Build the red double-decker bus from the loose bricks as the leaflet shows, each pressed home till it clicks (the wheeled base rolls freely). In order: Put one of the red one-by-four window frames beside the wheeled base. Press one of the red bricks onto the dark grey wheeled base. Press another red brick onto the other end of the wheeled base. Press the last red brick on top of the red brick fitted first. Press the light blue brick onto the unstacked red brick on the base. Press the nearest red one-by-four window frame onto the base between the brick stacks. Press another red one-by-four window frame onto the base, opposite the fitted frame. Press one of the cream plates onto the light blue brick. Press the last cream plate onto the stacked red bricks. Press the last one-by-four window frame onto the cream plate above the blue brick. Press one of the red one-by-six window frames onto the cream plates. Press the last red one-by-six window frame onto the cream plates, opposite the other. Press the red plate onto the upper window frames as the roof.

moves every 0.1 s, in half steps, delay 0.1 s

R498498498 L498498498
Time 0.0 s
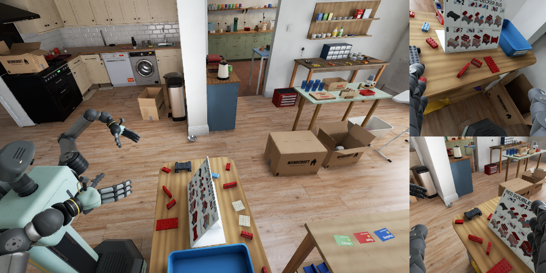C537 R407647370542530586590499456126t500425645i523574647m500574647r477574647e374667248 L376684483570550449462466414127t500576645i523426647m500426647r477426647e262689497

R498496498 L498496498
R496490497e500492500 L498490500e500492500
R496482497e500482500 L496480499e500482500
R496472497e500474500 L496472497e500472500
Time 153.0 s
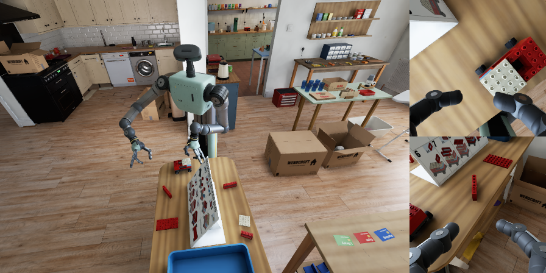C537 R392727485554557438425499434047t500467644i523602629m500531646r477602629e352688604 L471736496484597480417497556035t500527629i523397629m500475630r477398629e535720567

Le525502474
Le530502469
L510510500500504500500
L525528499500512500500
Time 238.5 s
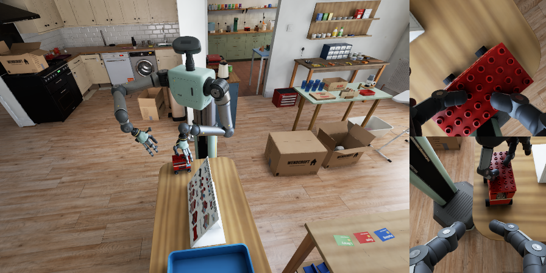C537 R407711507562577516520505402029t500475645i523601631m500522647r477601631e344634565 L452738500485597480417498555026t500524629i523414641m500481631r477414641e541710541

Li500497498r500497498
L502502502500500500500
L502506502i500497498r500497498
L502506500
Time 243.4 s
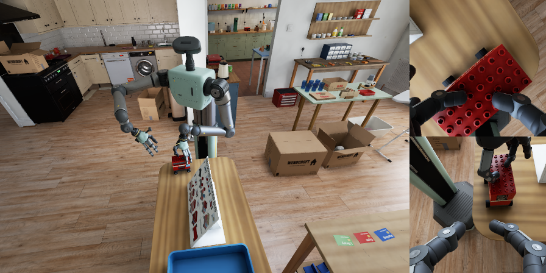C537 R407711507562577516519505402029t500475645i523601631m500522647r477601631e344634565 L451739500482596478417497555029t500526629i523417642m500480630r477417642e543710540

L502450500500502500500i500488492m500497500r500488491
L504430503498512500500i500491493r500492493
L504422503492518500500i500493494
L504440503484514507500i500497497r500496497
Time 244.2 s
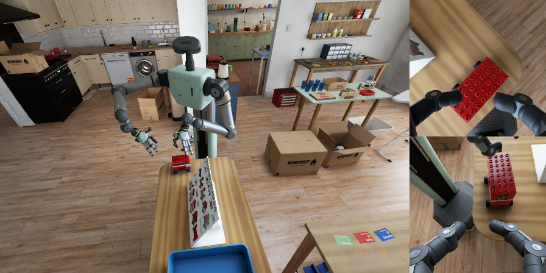C537 R407711507562577516519505402029t500475645i523601631m500522647r477601631e344634565 L451718499471589465424500564035t500527628i523402633m500475630r477397629e547708532

L499494506488500512500i500495495e478518581
R499500504 L505502507e470520584
Le483508544
L504502501e493502513
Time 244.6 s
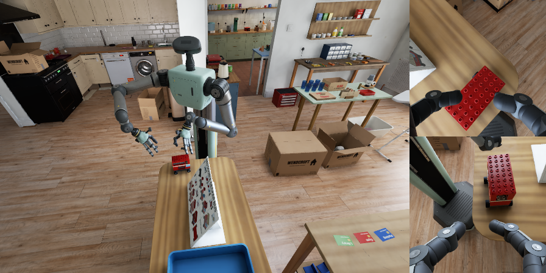C537 R407711507562577516520505402029t500475645i523601631m500522647r477601631e344634565 L451716500463582457424499564035t500527628i523403634m500475630r477397629e547709540

Le497502504
hold
hold
hold
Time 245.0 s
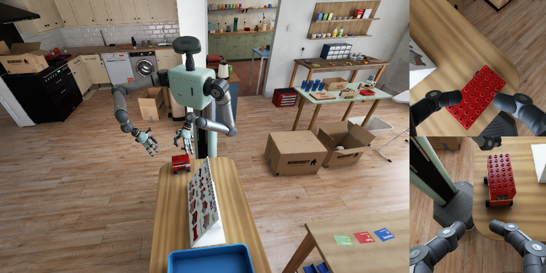C537 R407711507562577516519505402029t500475645i523601631m500522647r477601631e344634565 L451716500463582457424500565035t500527628i523402633m500475630r477397629e546709542

hold
hold
hold
hold
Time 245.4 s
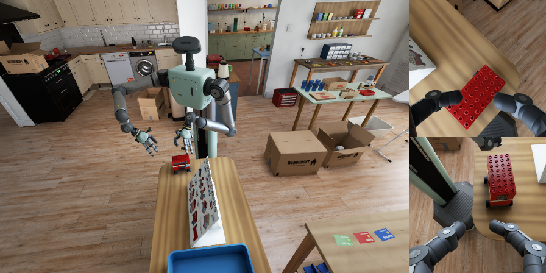C537 R407711507562577516520505402029t500475645i523601631m500522647r477601631e344634565 L451716500463582457424500565035t500527628i523402633m500475630r477397629e546709542

hold
hold
hold
hold
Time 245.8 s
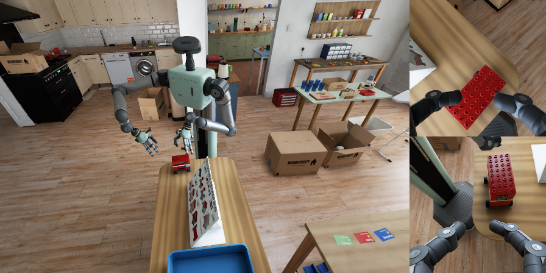C537 R407711507562577516519505402029t500475645i523601631m500522647r477601631e344634565 L451716500463582457424500565035t500527628i523402633m500475630r477397629e546709542

hold
hold
hold
hold
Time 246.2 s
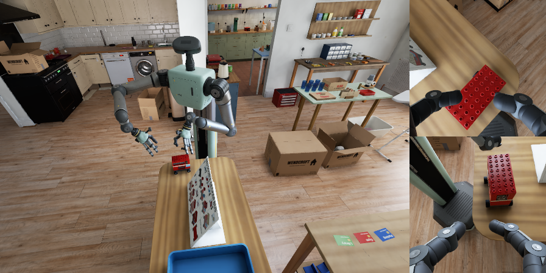C537 R407711507562577516519505402029t500475645i523601631m500522647r477601631e344634565 L451716500463582457424500565035t500527628i523402633m500475630r477397629e546709542

done
